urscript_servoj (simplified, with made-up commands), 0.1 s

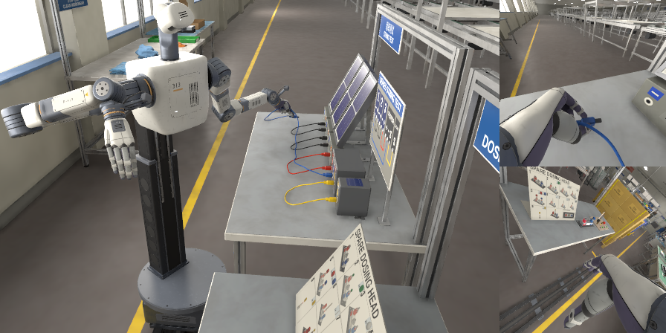R joints 107 104 -83 139 73 -89 57, 363 -422 325, 0 0 -100, 91 -42 0, 96, tips 15 -12 123, 21 106 124, 4 106 125, -13 107 122, -28 104 102. L joints -31 29 85 70 31 -44 55, 13 883 50, 52 33 -79, 54 -84 0, 2, tips 15 -34 124, 16 -58 125, 7 -44 65, -9 -41 58, -21 -41 53. Torso joints 781. Base. Camera 1333 -987 863, -59 67 -45, 75 66 0
right: servoj([1.8689, 1.8113, -1.4539, 2.4235, 1.2788, -1.5529, 0.9988])
right: rq_move(0)
right: set_thumb([0.015, -0.012, 0.123])
right: set_index([0.021, 0.106, 0.124])
right: set_middle([0.004, 0.106, 0.125])
right: set_ring([-0.013, 0.107, 0.122])
right: set_little([-0.028, 0.104, 0.102])
left: servoj([-0.5352, 0.4980, 1.4890, 1.2264, 0.5401, -0.7709, 0.9562])
left: rq_move(249)
left: set_thumb([0.015, -0.034, 0.124])
left: set_index([0.016, -0.058, 0.125])
left: set_middle([0.007, -0.044, 0.065])
left: set_ring([-0.009, -0.041, 0.058])
left: set_little([-0.021, -0.041, 0.053])
set_torso([0.781])
set_base([0.000, 0.000, 0.0000])

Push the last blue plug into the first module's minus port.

right: servoj([1.8683, 1.8086, -1.4544, 2.4226, 1.2782, -1.5533, 1.0002])
left: servoj([-0.5264, 0.5398, 1.5087, 1.3070, 0.4584, -0.8916, 1.0519])
left: rq_move(255)
left: set_thumb([0.019, -0.065, 0.111])
left: set_index([0.022, -0.028, 0.110])
left: set_middle([0.007, -0.044, 0.064])
left: set_ring([-0.010, -0.041, 0.057])
left: set_little([-0.021, -0.041, 0.051])
set_base([0.000, 0.000, 0.0001])
